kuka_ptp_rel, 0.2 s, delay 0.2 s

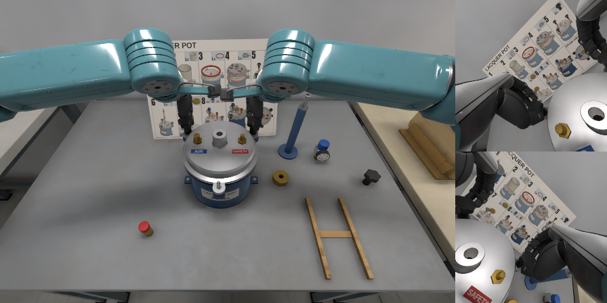R joints 100 27 -87 105 53 -84 79, 561 -64 943, 0 2 -100, 100 1 0, 26, tips 11 26 124, 23 66 125, 4 67 126. L joints 101 30 -88 107 53 -87 83, 563 101 943, 0 0 -100, -99 -12 0, 26, tips 17 -25 124, 24 -66 125, 4 -67 125. Torso joints 232. Base. Head 0 50. Camera 176 0 1281, 64 0 -77, 0 -100 0

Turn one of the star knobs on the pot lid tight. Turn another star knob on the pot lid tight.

R: PTP_REL {A1 -0.01, A2 -0.06, A3 0.01, A4 0.17, A5 -0.04, A6 -0.15, A7 0.17}
R: GRIP(11.1)
L: PTP_REL {A1 -0.17, A2 1.16, A3 0.25, A4 0.48, A5 0.37, A6 2.30, A7 -3.34}
L: GRIP(11.8)
